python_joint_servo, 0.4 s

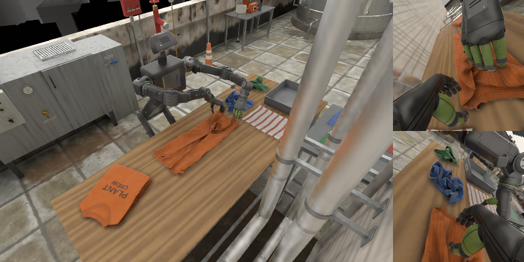R joints 100 1 -109 96 74 -38 38, 395 173 90, 1 -1 -100, 38 93 -1, 50, tips 15 14 124, 21 79 126, 4 79 125, -13 79 122, -28 81 109. L joints 60 48 -53 79 98 -77 -54, 528 248 80, -1 0 -100, -25 97 0, 49, tips 15 -15 124, 21 -79 125, 4 -79 126, -13 -79 122, -27 -82 109. Torso joints 379. Base. Camera 1239 -834 1113, -53 50 -68, 71 71 -4
right.servo_j([1.740, 0.019, -1.910, 1.675, 1.296, -0.669, 0.671])
right.gripper.move(0.050)
right.move_thumb(0.015, 0.014, 0.124)
right.move_index(0.021, 0.079, 0.126)
right.move_middle(0.004, 0.079, 0.125)
right.move_ring(-0.013, 0.079, 0.122)
right.move_little(-0.028, 0.081, 0.109)
left.servo_j([1.049, 0.840, -0.918, 1.377, 1.702, -1.345, -0.938])
left.gripper.move(0.049)
left.move_thumb(0.015, -0.015, 0.124)
left.move_index(0.021, -0.079, 0.125)
left.move_middle(0.004, -0.079, 0.126)
left.move_ring(-0.013, -0.079, 0.122)
left.move_little(-0.027, -0.082, 0.109)
torso.move(0.379)
base.move(0.000, 0.000, 0.000)

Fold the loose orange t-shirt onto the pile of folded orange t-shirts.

right.servo_j([1.534, -0.143, -1.768, 1.451, 1.336, -0.761, 0.340])
left.servo_j([1.070, 0.765, -0.942, 1.280, 1.722, -1.396, -1.076])
torso.move(0.376)
